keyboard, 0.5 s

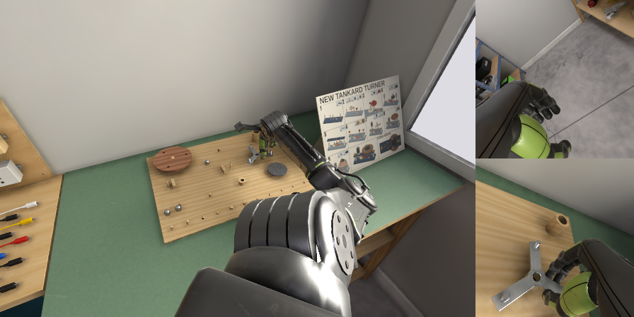R 98 550 686, 1 100 0, 7 0 100, 13, tips 15 33 124, 23 61 125, 7 61 125, -10 40 59, -21 40 53. L -373 308 -516, -1 100 0, 91 1 42, 41, tips 15 -19 124, 21 -75 125, 4 -75 125, -13 -75 121, -28 -76 109. Base. Head -70 40. Camera 593, 0 64 77, 100 0 0

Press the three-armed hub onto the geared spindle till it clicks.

R> d69 r41 s57 q6 x13 ring -1 1 -1 little 0 1 -1 L> x1
